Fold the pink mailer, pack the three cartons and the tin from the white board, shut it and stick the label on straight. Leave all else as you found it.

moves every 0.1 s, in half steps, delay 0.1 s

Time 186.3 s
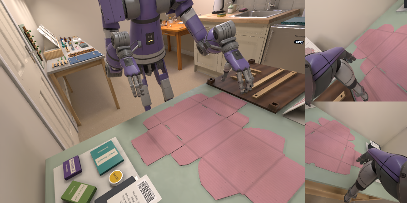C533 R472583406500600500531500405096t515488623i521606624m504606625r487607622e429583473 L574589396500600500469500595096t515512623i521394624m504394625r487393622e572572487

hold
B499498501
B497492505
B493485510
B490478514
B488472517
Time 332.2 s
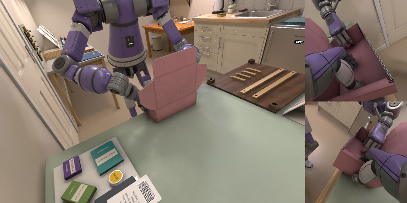C533 R478614401500600500587500549012t515540623i521566624m504568624r488567621e395554419 L516617422500600500580500560047t515484624i521422626m504423625r487422621e538576506

hold
Rm500498500
hold
Lm500498500
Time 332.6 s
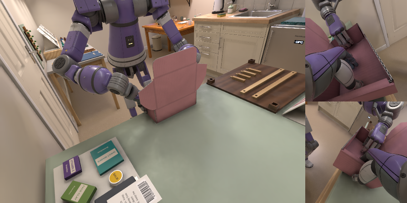C533 R478614401500600500587500549011t515541623i521566624m504567624r488566621e395554419 L516617422500600500580500560047t515484624i521423626m504423625r487422621e538576506

hold
Rt503523489
Li499496500
hold
Lt501497500m500500501
Rt503525488i500489497m500496499
R508496503 Li500497500m500501500
hold
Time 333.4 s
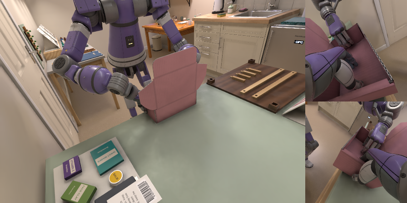C533 R478614401500600499587501549006t515543622i521563623m504565624r488565620e395554419 L516617422500600500580500560048t515485624i520421625m504422625r487422621e538576506

Rt503523489i499491498m500497499
hold
Rm500497499r500499500 Li501499501m500499501
Ri500490497m500496499 Lt500495500
Rt503524489
Rr500498500 Li501499500
R511496500t503524488 L500512500m500498500
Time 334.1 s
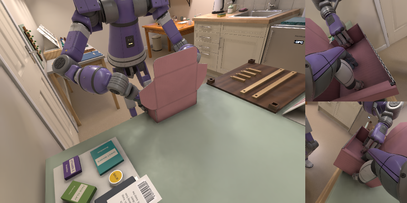C533 R478614401500600500587500549004t515544623i521563624m504564624r488564620e395554419 L516617421500600500580500560048t515485625i521422626m504423626r487422621e538576506

R519496483 L509512485
R527498467500498500500r500498500 L517512469501498502500
R532498457500496500500r500497499 L522512459500496500500t498495499i500499500
R529498460m501495498 L521512461500496500500
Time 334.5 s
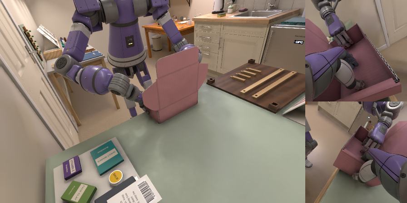C533 R481614398500600500587500549004t515544623i521563624m504564624r488565621e399554418 L517617419500600500580500561048t519485625i522422626m504422625r487422621e539575503

R520498475r500496499 L513512475t495494499
Li499499500
R504496498500500500500 Lt495497500
Rt504523489 Li499499500m500498501
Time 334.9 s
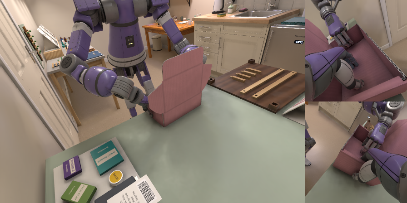C533 R484614392500600500586500551004t514544623i521563624m505564624r487565621e405554416 L520617413499600501578500562045t517482624i522422625m504423625r487422621e539573498

Rt504524489i499490497m500494498r501495498 Lt495498500i499499500
Rt503517493i499493498m500495498r501496499 Lm499497501
R502500499t501505498i500498499m500499499r500499500 Lt494498500
Rt500499500i500501500m500501500r499501500 Lt494499500
Ri501501500m500502500r499502500
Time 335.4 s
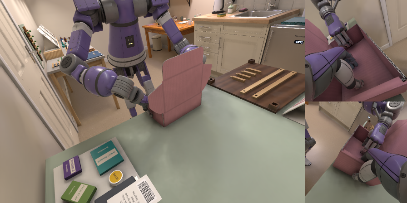C533 R484614392500600500586500551006t514543623i521563624m505565624r488565621e405554416 L520617413500600500578500562045t516482624i521422625m504423625r487422621e539573498

R502500499t500499499i500502500m500502500r500502500 Lm500497501
Rt500499499i500503500m500503500r500503500 Lt494500500i500499501
Rt500491499i500507500m500506500r500506500
Rt501478501i500513501m500512501r500511500
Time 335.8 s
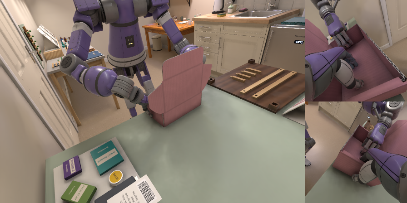C533 R484614392500600500586500551012t514540623i521566624m505568624r487568621e405554416 L520617413500600500578500562045t516482624i521422625m504422625r487422621e539573498

Rt501476501i500515501m500514501r500512500 Lt494501499m500497501
Rt501484501i500509501m500509501r500508500
Ri500503500m500502500r500502500 Lt495502500
Ri500498500m500498500r500498500 Lt499502500
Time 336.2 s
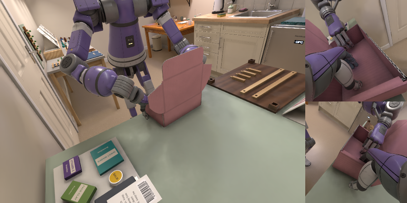C533 R484614392500600500586500551049t515517624i521581626m504581625r487580621e405554416 L520617413499600500578501562045t511483624i521423626m504422625r487422621e539574499

Ri500497500m500497500 Lt500502501
Lt501502501
R501504497 Lt502502501i500498500
L503512501t503503500
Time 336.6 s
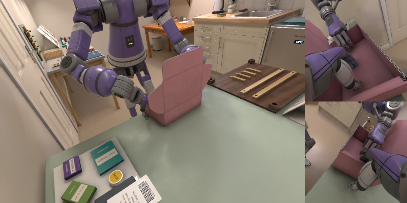C533 R484614392500600500586500551047t515516624i521578626m504578625r487578621e405554416 L520617413499600500578501562046t511483624i521423626m504422626r487422621e539573498

R500502500 Lt503503500
R500494500 Lt503503500m500498500
R502482499 Lt504503501
R502462499
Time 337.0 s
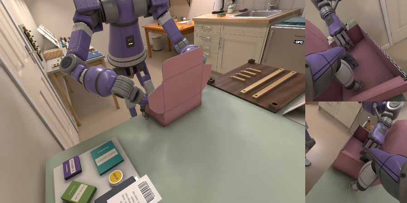C533 R484613392500600500586500551047t515516624i521578626m504578625r487578621e405554416 L520617413500600500579501562047t512483624i521422626m504421625r487422621e539573498

R502446499 Lt505504501i499499500m500499501
R502440499 Li499499499
R500442500502500499500 Lt505504500m500501500
R490452498505500491500 Lt506504500
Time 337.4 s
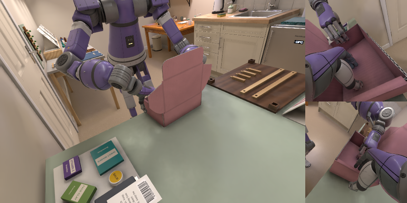C533 R485602392500600499586500551047t515516624i521578626m504578625r487578621e403551414 L520617413500600500579500562048t513484624i520422625m504421626r487422621e539573498

R478468498511500485500 Li500501500
R464486496514500477500e458500513 Lt504501501i501500501
R461498494515500474500e457504518 Lt502494500i501503500m500502500
R472510494510500483500 Lt501491500i500504500m500503500
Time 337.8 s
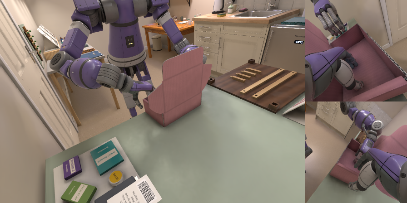C533 R480596392513599507585486550047t515516624i521578626m504578625r487578621e397549415 L520617413500600500579500562048t514484624i521421625m504421625r487422621e538573498

R490520498
R500522500
R502524499 Lt501496500
R499524498m499500501 Lt501498500
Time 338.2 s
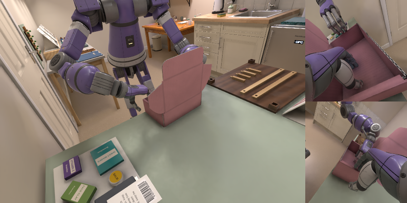C533 R478599392518598510584479550046t515516624i521578626m505578624r487578621e394551417 L520617413500600500578500562043t514482624i521425625m504423625r487422621e539573498

R497526499501500502500 Lt501499500i500499500
Lt501500500
R497520499m499499503 Li500498500m500499500
R497512499 Lt502500500
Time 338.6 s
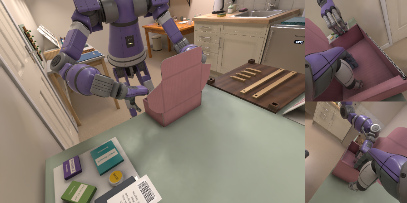C533 R478600392520597511583477550047t515516624i521578626m504578624r487578621e394551418 L520617413500600500578500562043t513482624i521425625m504424625r487422621e538573498

R497502499
R499482498 Lt502500500
R499468498
R501472497 Li500498501
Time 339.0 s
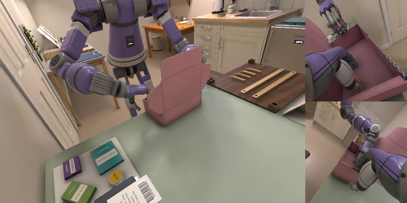C533 R478597392519598511584478550046t515516624i521578626m504578626r487578621e393551417 L520617413500600500578500562043t514483624i521425625m504424625r487422621e539573498

Rm500500499 Lt501500501
R502498499
Li500497500
R500498500499504503500 L501506502
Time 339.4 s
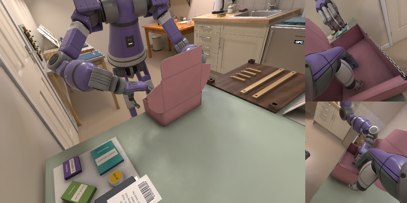C533 R477594392518598510584479550046t515516624i521578626m504577626r487578621e393549417 L520617413500600500578500562044t514483624i521426625m504423625r487422621e539573498

R494492502497516508500 L501486502t501501500
R491482504495528513500 L501458502
R487476505495534513500 L500422500e510492494
R490480506495532513500 L499404503
